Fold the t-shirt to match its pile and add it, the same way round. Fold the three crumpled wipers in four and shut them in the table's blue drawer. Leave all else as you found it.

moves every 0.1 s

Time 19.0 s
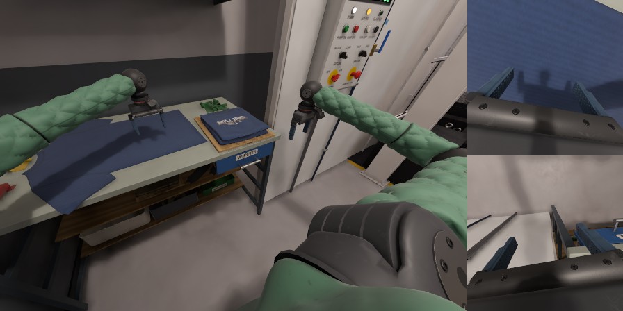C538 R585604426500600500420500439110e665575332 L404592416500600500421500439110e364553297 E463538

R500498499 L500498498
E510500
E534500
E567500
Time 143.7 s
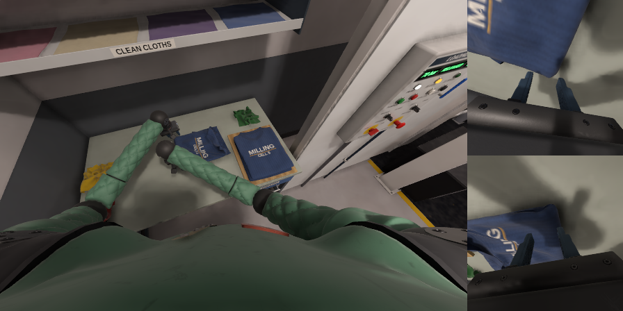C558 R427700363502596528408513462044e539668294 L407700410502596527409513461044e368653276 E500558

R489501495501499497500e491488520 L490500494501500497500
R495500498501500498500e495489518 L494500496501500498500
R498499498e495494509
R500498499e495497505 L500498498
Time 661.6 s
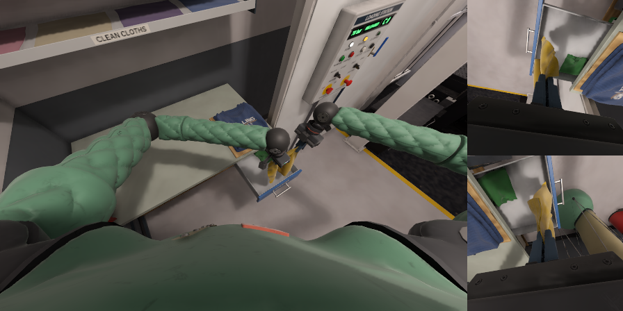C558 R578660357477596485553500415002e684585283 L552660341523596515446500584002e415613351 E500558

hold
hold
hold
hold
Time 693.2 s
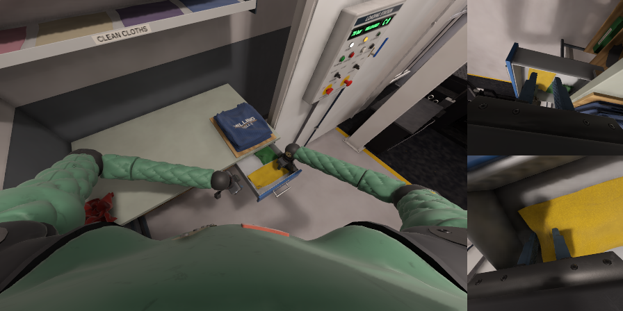C558 R583743376493600500413494452027e657632286 L510705330542587527447500585030e365626317 E500558

R495501496
R495501496499500501497
R496501497
R497501497500500501497
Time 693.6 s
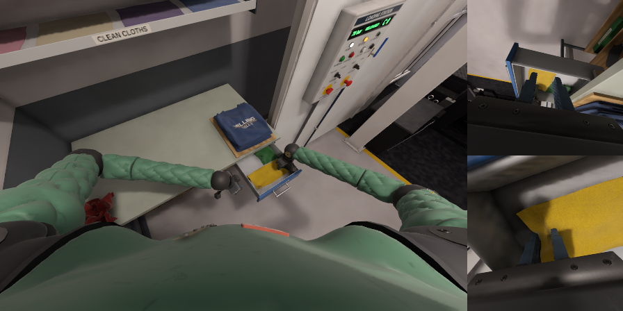C558 R582743375493600500413494452023e657633286 L510705330542587527447500585030e365626317 E500558

hold
R499501498500500500497
R499501498
R499501498500500500497
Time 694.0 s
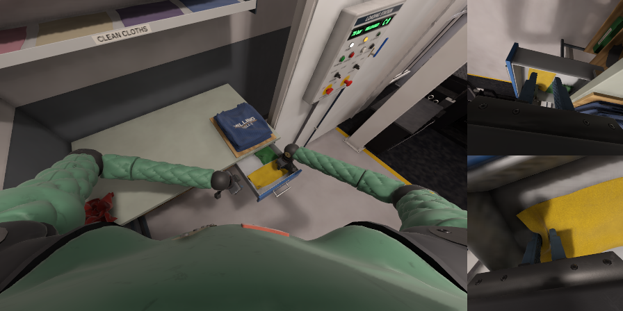C558 R582743375493600500413494451017e657633286 L510705330542587527447500585030e366626317 E500558

hold
R500501499500500500497
hold
R501501499500500500497
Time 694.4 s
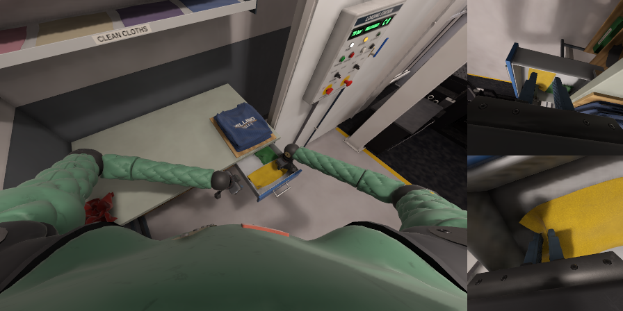C558 R581743375492600500413493451013e657633286 L510705331542587527447500585030e366626317 E500558

hold
R501501499500500500497
hold
hold
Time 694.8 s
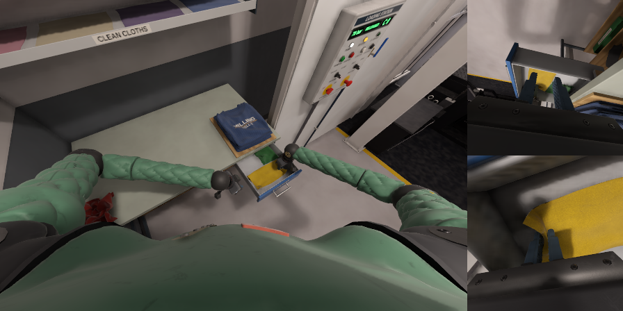C558 R581743375492600499413492451011e657633286 L510705330542587527447500585030e366626317 E500558

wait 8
R500500499
hold
R500499498
R499498498
hold
R499498499
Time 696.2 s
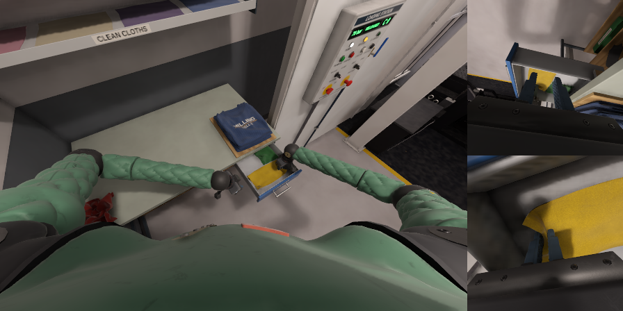C558 R581742374492600500413493451011e657633285 L510705330542587527447500585030e365626316 E500558

hold
R499497499
R499495498501500499500
R498493498501500498500
R497490497501500498500
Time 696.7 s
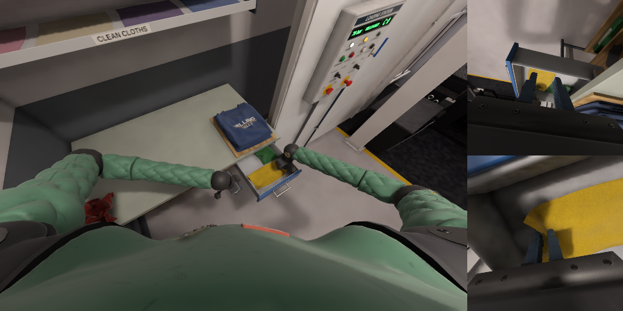C558 R581741374494600500413495451011e657632285 L510705330542587527447500585030e365626316 E500558

R496487498501500498500
R497486498502500497500
R496487498502500497500
R497490498
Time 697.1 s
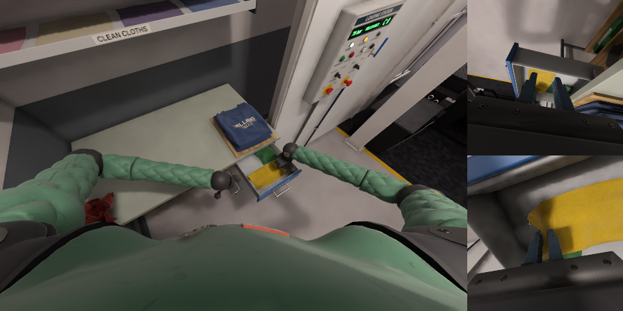C558 R580736373497600503413499451011e659631285 L510705330542587527447500585030e365626316 E500558

R497492498501500498500
hold
hold
hold
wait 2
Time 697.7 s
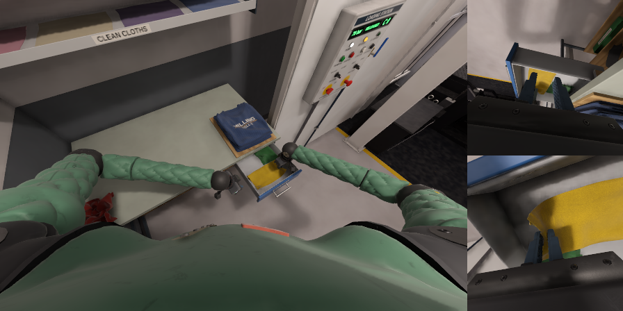C558 R579735373499600503413500451011e659631285 L510705330542587527447500585030e365626316 E500558

R498495498
R496491497500500499500
R492486495501500498500
R489483494502500497500
